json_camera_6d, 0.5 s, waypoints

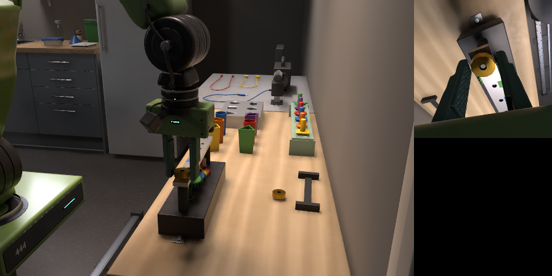R -45 71 730, 1 94 33, -95 -10 29, 36. Base. Camera 426, 0 -94 -33
{"arm": {"position": [-0.045, 0.071, 0.730], "rotation": [-0.306, 0.320, -0.896, -0.952, -0.095, 0.291], "gripper": 0.036}, "base": [0.000, 0.000, 0.000]}

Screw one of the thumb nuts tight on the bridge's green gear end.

{"arm": {"position": [-0.045, 0.072, 0.730], "rotation": [0.465, 0.295, -0.835, -0.885, 0.161, -0.436], "gripper": 0.035}, "base": [0.000, 0.000, 0.000]}
